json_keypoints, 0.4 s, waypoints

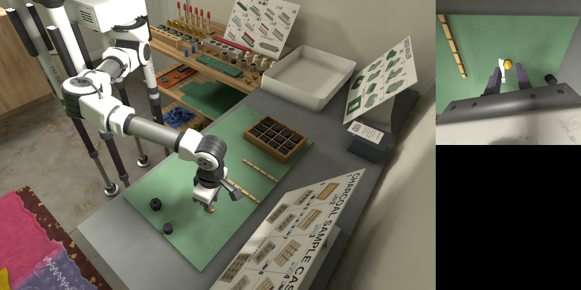R 769 -250 871, 0 0 -100, 12 -99 0, 31. Base. Camera 995 -563 1526, -38 58 -72, 82 56 2
{"arm": {"points": [768.6, -249.6, 990.7, 766.0, -224.6, 870.7, 772.1, -274.9, 870.8]}, "base": [0.0, 0.0, 0.000]}

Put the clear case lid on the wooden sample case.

{"arm": {"points": [768.0, -249.2, 958.6, 765.4, -224.1, 838.5, 771.5, -274.4, 838.6]}, "base": [-0.2, 0.0, 0.000]}
